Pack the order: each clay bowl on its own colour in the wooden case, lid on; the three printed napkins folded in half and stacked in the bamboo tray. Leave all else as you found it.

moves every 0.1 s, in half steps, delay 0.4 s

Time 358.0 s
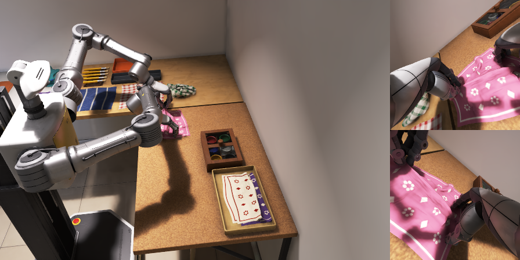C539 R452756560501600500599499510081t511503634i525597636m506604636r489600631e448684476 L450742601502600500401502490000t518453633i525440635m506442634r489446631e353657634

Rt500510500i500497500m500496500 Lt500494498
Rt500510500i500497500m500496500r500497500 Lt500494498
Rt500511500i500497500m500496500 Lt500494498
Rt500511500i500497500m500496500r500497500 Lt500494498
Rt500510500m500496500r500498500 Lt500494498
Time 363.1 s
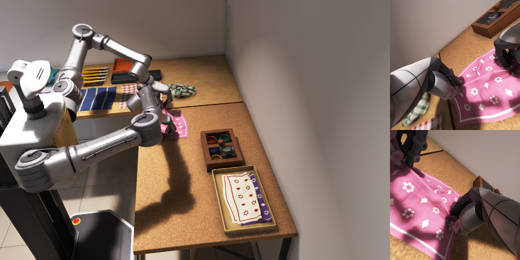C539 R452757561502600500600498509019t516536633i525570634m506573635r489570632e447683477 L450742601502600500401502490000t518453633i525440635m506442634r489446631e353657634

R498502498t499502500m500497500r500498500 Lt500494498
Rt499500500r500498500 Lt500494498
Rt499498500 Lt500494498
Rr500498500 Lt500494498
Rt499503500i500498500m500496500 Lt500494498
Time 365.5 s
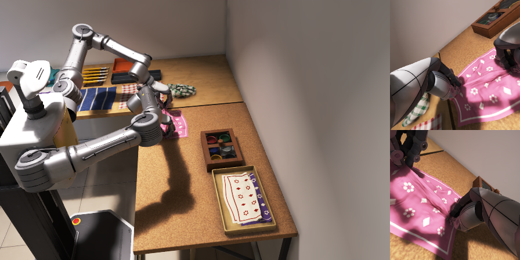C539 R452757561502600500600497509003t518545633i524561634m507566635r489561631e447683477 L450742601502600500401502490000t518453633i525440635m506442634r489446631e353657634

Rt499502499 Lt500494498
Rt499502499 Lt500494498
Rt499502499 Lt500494498
Rt499502499 Lt500494498
Rt499502499 Lt500494498
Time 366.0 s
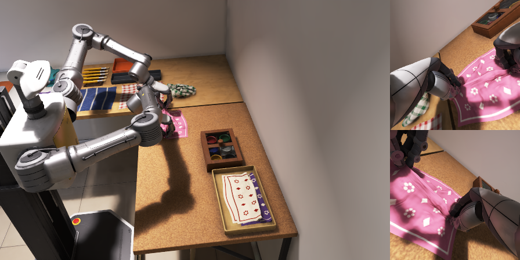C539 R452757561503600501600497509001t518546632i525561634m506565635r489560631e447683477 L450742601502600500401502490000t518453633i525440635m506442634r489446631e353657634

Rt499502499 Lt500494498
R496502497t499502499 Lt500494498
Rt499502500 Lt500494498
R497500495t499502500 Lt500494498
Rt499503499 Lt500494498
R496498497t500503499i499498500r500499500 Lt500494498
Rt499503499 Lt500494498
R498496498t499502499 Lt500494498
Rt500503499i500497499m500498499 Lt500494498
Rt500503499 Lt500494498
Rt500503499 Lt500494498
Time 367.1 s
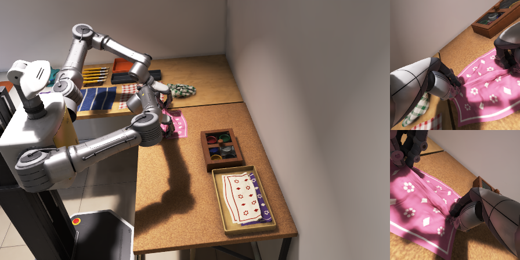C539 R452756561502600500600498509000t518546632i525561634m506563635r489559631e447683477 L450742601502600500401502490000t518453633i525440635m506442634r489446631e353657634

Rt500503499 Lt500494498
Rt500503499 Lt500494498
Rt500503499 Lt500494498
Rt500503499 Lt500494498
R498496498t500503499 L498498500t500494498
R498492498t500503499 L498498502t500494498
R498490498t500503499 L498498502t500494498
R498490500t500503499 L498498502t500494498
R500488498t500503499 L497498504t500494498
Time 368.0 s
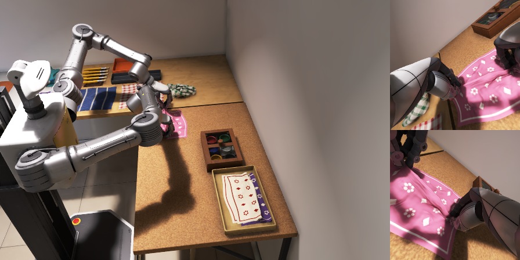C539 R452756561502600501600498509000t518546632i525561634m506562634r489559631e447683477 L450742601502600500401502490000t518453633i525440635m506442634r489446631e353657634

R500484498t500503499 L497498506t500494498
R500482498t500503499 L497496506t500494498
R500480498t500503499 L497496504t500494498
R500478498t500503499 L499498504t500494498
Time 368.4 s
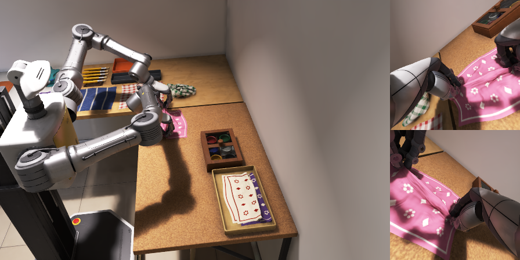C539 R452755561502600501600498509000t518546632i525561634m506562634r489559631e448682476 L450742602502600500401502490000t518453633i525440635m506442634r489446631e352657634

R502478498t500503499 Lt500494498
R502478498t500503499 L498498500t500494498
R500476498t500503499 Lt500494498
R500476498t500503499 Lt500494498
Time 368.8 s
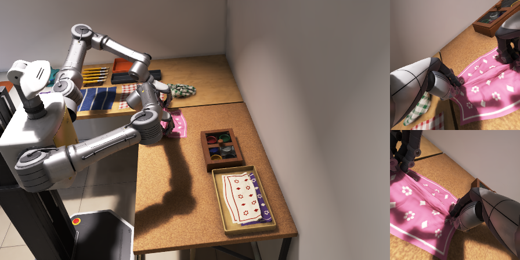C539 R453751561502600501600498509000t518546632i525561634m506562634r489559631e448680476 L449742603502600500400502490000t518453633i525440635m506442634r489446631e351657634

R500478498t500503499 Lt500494498
R498484498t500503499 Lt500494498
R498488498t500503499 Lt500494498
R498492498t500503499 Lt500494498
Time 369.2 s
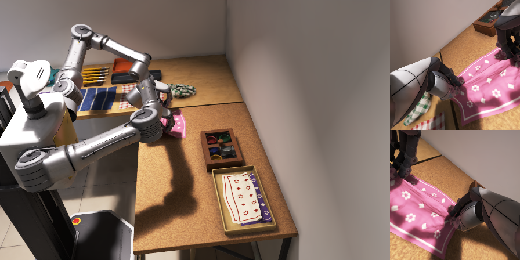C539 R453747561502600501600498509000t518546632i525561634m506562634r489559631e448677476 L449742604502600500400502490000t518453633i525440635m506442634r489446631e351657634

R498494498t500503499 Lt500494498
Rt500503499 Lt500494498
Rt500503499 Lt500494498
Rt500503499 Lt500494498
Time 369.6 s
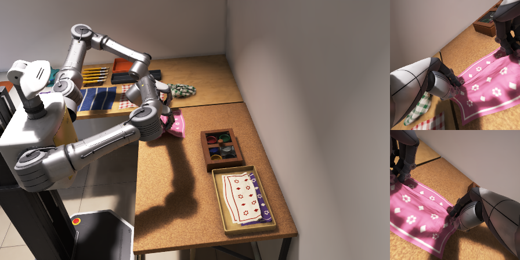C539 R453743561502600501600498509000t518546632i525561634m506562634r489559631e448675475 L449742604502600500401502490000t518453633i525440635m506442634r489446631e351657634

Rt500503499 Lt500494498
R498492498t500503499 L498490498t500494498
R501484496t500503499 L501482496t500494498
R505468493t500503499 L505468495t500494498
R509452491t500503499 L507452493t500494498
R512438488t500503499 L510438489500502500500t500494498
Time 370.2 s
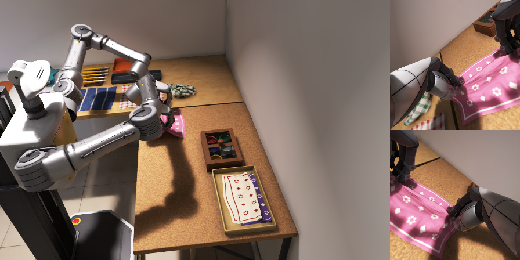C539 R453743561502600501600498509000t518546632i525561634m506562634r489559631e448675475 L449742604502600500401502490000t518453633i525440635m506442634r489446631e351657634

R512432486t500503499e504474484 L512432486t500494498
R516432476t500503499e508472475 L516432476t500494498
R517440464t500503499 L516440462t500494498
R518454448t500503499 L516456446t500494498
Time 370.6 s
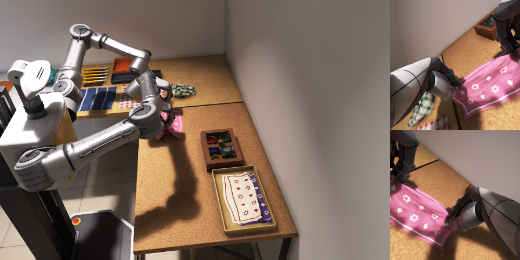C539 R455737560502600501600498509000t518546632i525561634m506562634r489559631e448671474 L451736604502600500401502490000t518453633i525440635m506442634r489446631e350657634

R516470436t500503499 L516474434t500494498
R517484428t500503499 L517486428t500494498
R515490425t500503499 L515492425t500494498
R513494425t500503499 L513494425t500494498e563476483
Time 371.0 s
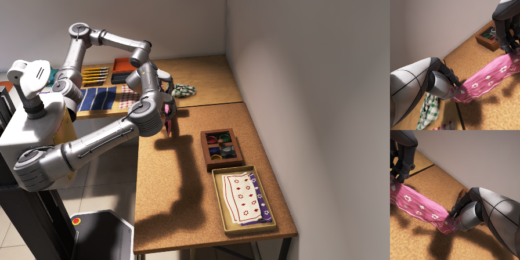C539 R458723556502600501600498509000t518546632i525561634m506562634r489559631e450664467 L454722599502600500400502491000t518453633i525440635m506442634r489446631e352655634

R513494425t500503499 L513494425t500494498e563474481
R515494425t500503499 L513494425t500494498e568476476
R515494427t500503499 L515494427t500494498e569478474
R515496427t500503499 L515494427t500494498e569478470
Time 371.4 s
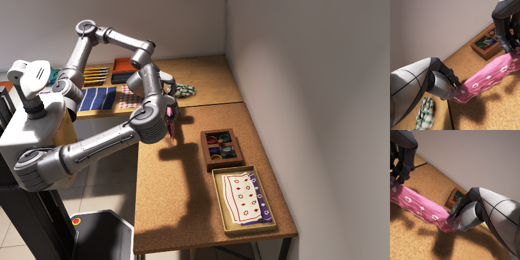C539 R462719541502600501600498509000t518546632i525561634m506562634r489559631e455660453 L458719584501600500400501491000t518453633i525440635m506442634r489446631e363651632

R515494427t500503499 L513494425t500494498e570478466
R515494425t500503499 L513494425t500494498e570480462
R513494425t500503499 L513494425t500494498e569482458
R513494425t500503499 L515494425t500494498e567482455
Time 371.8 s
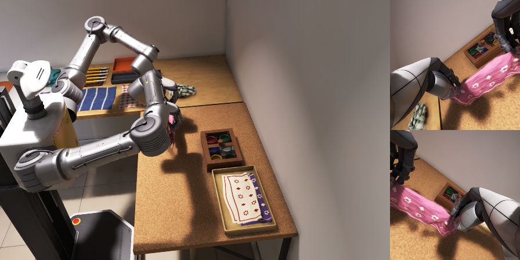C539 R466718525502600501600498509000t518546632i525561634m506562634r489559631e458660437 L462718568502600500400502491000t518453633i525440635m506442634r489446631e377645627

R515494427t500503499 L515494427t500494498e566484451
R515496427t500503499 L513494427t500494498e562484449
R515496425t500503499 L513496427t500494498e560486446
R515496425t500503499 L515496425t500494498e561488444
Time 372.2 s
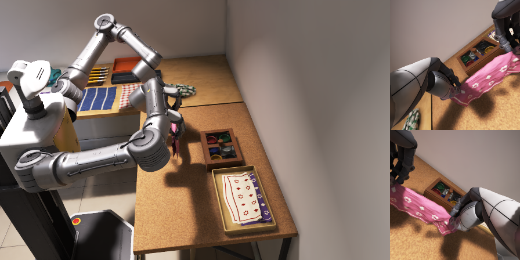C539 R470717509502600501600498509000t518546632i525561634m506562634r489559631e458659421 L465717553502600500400502491000t518453633i525440635m506442634r489446631e392641619

R515496425t500503499 L515496425t500494498e559490440
R517498428t500503499 L515498425t500494498e555494439
R517500428t500503499 L515500427t500494498e551496439
R517500428t500503499 L516500430t500494498e548498436
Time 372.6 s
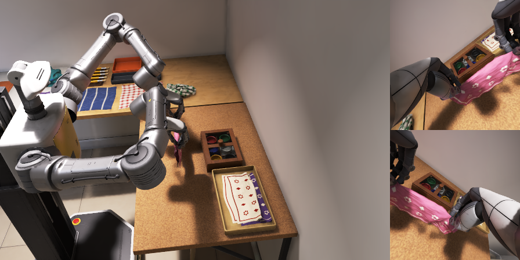C539 R473716494502600501600498509000t518546632i525561634m506562634r489559631e455659404 L469716537501600500400502491000t518453633i525440635m506442634r489446631e405637608

R515500427t500503499 L517500428t500494498
R515500427t500503499 L517500428t500494498
R517498428t500503499 L516500430t500494498
R517500428t500503499 L514500429t500494498
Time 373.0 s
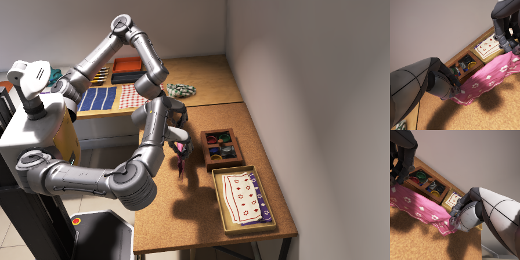C539 R478716478502600501600498509000t518546632i525561634m506562634r489559631e450660388 L473716521501600501400501491000t518453633i525440635m506442634r489446631e417635595

R516500430t500503499 L514500429t500494498
R516500430t500503499 L516500430t500494498
R516500430t500503499 L516502432t500494498e526506431
R516502430t500503499 L516502432t500494498
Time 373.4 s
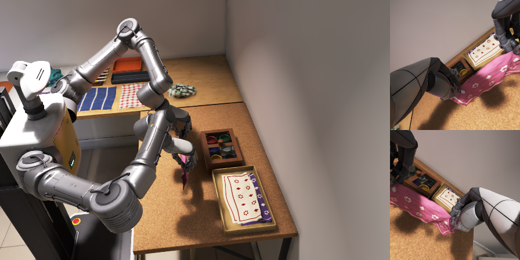C539 R482717462502600501600498509000t518546632i525561634m506562634r489559631e442661373 L477717505501600501400501491000t518453633i525440635m506442634r489446631e427634580

R516500430t500503499 L516500432t500494498
R516500436t500503499 L514500435t500494498
R512498445t500503499 L512500445t500495498
R508498461t500503499 L508498461t500495498
